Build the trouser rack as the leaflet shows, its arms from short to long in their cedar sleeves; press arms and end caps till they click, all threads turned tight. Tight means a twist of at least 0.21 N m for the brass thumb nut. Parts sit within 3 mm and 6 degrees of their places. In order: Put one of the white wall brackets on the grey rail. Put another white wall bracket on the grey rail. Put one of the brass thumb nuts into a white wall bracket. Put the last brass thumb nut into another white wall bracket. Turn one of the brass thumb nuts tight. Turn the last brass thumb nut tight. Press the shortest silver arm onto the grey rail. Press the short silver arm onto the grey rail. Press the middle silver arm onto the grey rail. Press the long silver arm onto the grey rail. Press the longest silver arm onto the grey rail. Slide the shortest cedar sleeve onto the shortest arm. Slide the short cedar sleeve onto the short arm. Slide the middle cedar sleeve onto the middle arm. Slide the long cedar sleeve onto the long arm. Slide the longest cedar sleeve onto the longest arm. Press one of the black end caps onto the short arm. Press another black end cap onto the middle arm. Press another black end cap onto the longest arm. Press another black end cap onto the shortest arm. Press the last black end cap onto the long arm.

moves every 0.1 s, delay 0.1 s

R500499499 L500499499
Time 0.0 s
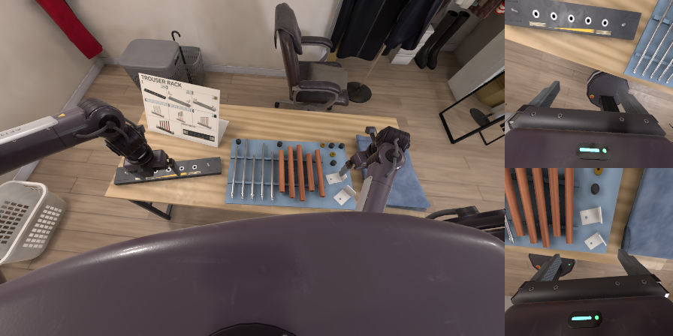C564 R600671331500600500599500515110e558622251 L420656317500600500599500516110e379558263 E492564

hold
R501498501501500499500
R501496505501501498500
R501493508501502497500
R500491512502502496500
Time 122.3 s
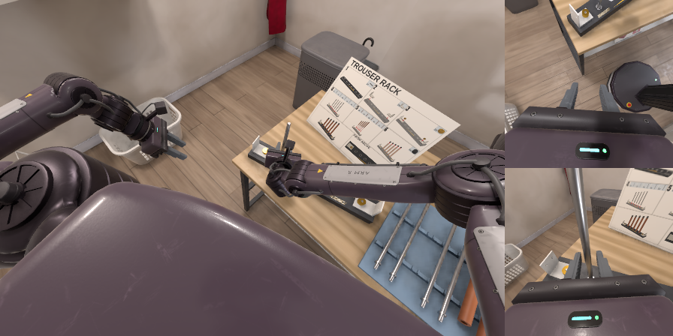C560 R528645358516542590598500483028e580562277 L444629338548587513526499404041e380557262 E531560

hold
R499497492
R497493485
R496489477499500500500
R499488470497500501500
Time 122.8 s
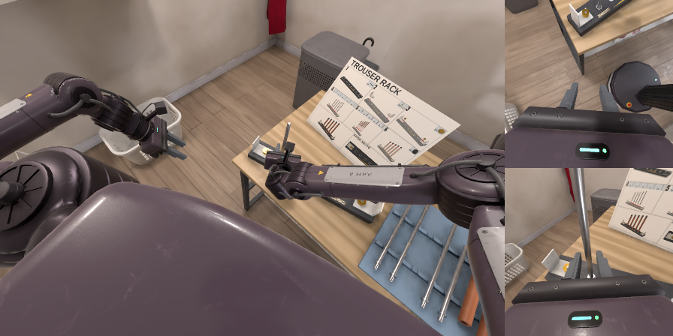C560 R527643354516542589599500483028e581561276 L444629338548587513526499403041e380557262 E531560

R508490465493499502500
R519492462489498502500e539499476
R530496460486498502500e545500468
R538499460484498502500e546501460
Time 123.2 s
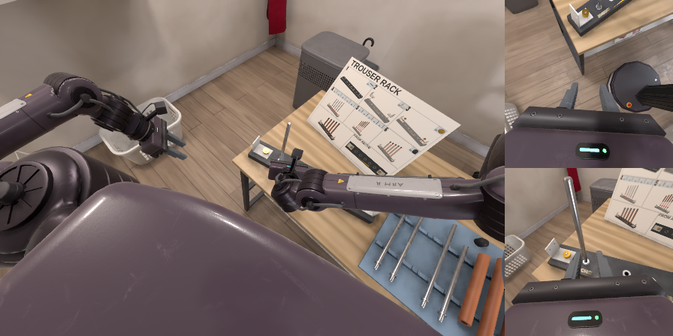C560 R531639340513551585599500484028e594561269 L444629338548587513526499404041e380557262 E531560

R545502459482499503500e544500454
R549505458482501503500e539496454
R552507458481503503500e531493456
R553508458480504504500e524489457
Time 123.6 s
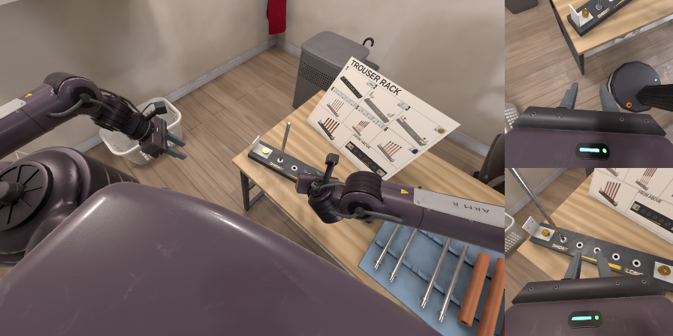C560 R550639323510572569599500486028e613559251 L444629338548587513526500403041e380557262 E531560

R554510457479506504500e519487461
R553510457479507504500e515488464
R553509457480509505500e513491463
R553509456481510506500e509490464
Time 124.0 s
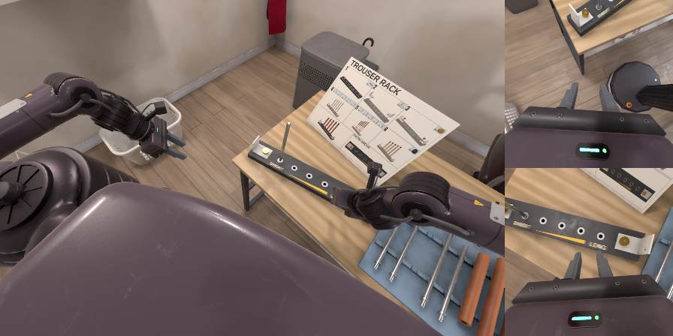C560 R573643305510589544598500479028e623554233 L444629338548587513526499403041e380557262 E531560

R553508455482511506500
R552507456484512506500
R551507456486513506500
R551506457488513505500
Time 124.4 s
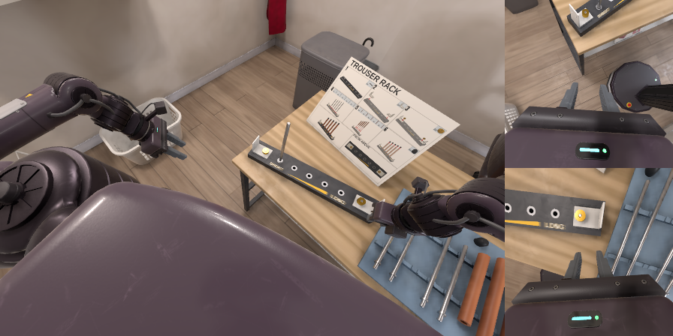C560 R599647285506599515592501461028e627551212 L443629338548587513526500404041e380557263 E531560

R551505458490513505500e500495471
R550505459492513504500
R550505460496512502500
R550506461499510501500
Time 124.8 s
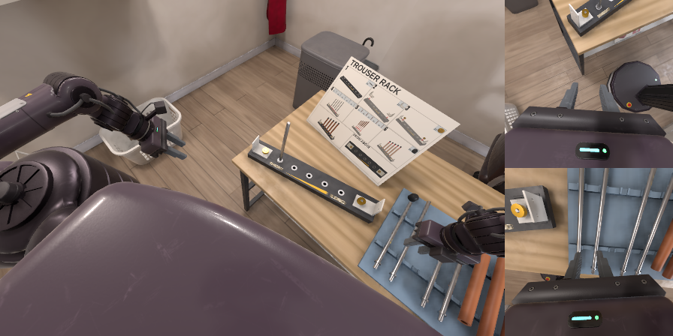C560 R621649267500600501582500443028e626550198 L443629338548587513526500403041e380557263 E531560

R549508463500508500500
R546510466500505500500
R537512472499503500500
R527513480499502499500
